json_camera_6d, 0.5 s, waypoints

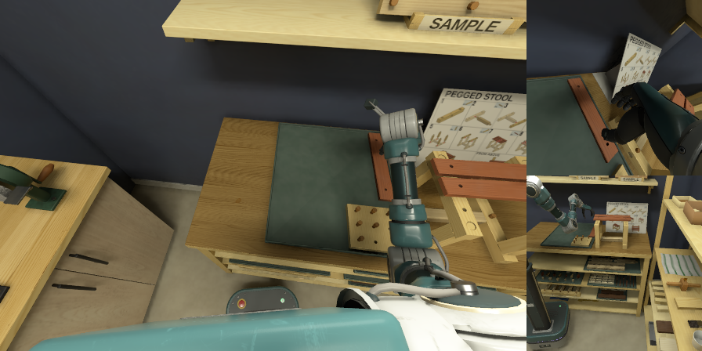R 418 -94 693, 9 42 90, 87 -48 13, 55, tips 15 12 125, 21 82 126, 4 82 125, -13 82 122, -27 84 109. Base. Head -4 59. Camera 1583, 0 -51 -86
{"arm": {"position": [0.418, -0.094, 0.693], "rotation": [-0.489, -0.768, 0.413, 0.867, -0.480, 0.135], "gripper": 0.055, "thumb": [0.015, 0.012, 0.125], "index": [0.021, 0.082, 0.126], "middle": [0.004, 0.082, 0.125], "ring": [-0.013, 0.082, 0.122], "little": [-0.027, 0.084, 0.109]}, "base": [0.000, 0.000, 0.000], "head": [-0.071, 1.029]}

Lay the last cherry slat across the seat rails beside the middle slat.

{"arm": {"position": [0.467, -0.075, 0.796], "rotation": [0.106, -0.847, 0.521, 0.994, 0.072, -0.085], "gripper": 0.056, "thumb": [0.015, 0.012, 0.125], "index": [0.021, 0.083, 0.126], "middle": [0.004, 0.083, 0.125], "ring": [-0.013, 0.083, 0.122], "little": [-0.027, 0.084, 0.109]}, "base": [0.000, 0.000, 0.000], "head": [-0.072, 1.029]}
